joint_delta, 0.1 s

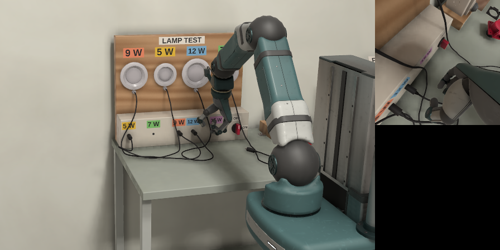R joints 93 33 87 49 94, 62 -602 846, 59 -22 -78, -80 -2 -60, 15, tips 17 26 107, 17 68 108, 7 44 74. Torso joints 472. Base. Camera 704 1172 1444, -30 -91 -29, -95 30 2

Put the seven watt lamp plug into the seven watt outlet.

R525445584419407499t500500500i500499500m500500500 B500500500
